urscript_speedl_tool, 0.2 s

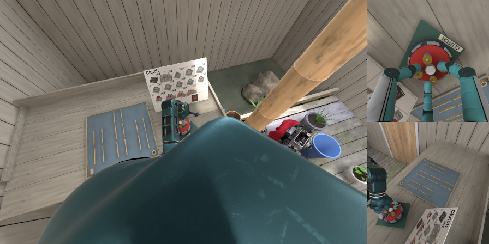R -11 779 413, 0 100 1, -74 1 -67, 44, tips 0 -25 153, 28 16 152, -28 16 152. Base. Head -53 63. Camera 885, 0 89 46, 100 0 0

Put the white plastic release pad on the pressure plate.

speedl(in_tool([-0.001, 0.107, -0.009, 0.00, 0.00, 0.00]), a=5)
rq_move(185)
set_thumb([0.000, 0.000, 0.000])
set_index([-0.008, -0.004, -0.002])
set_middle([0.017, -0.011, 0.003])
set_base([0.000, 0.000, 0.00])
set_head([0.00, 0.00])
